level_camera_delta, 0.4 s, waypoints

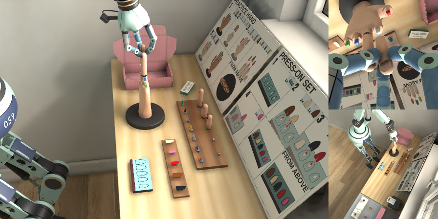R -57 509 924, 22 97 8, 70 -21 68, 12, tips 0 -13 146, 14 7 146, -12 8 145. Camera 747, 1 62 78, 100 -2 0

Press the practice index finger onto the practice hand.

R500513500500500500488t500511494i484490490m515495492
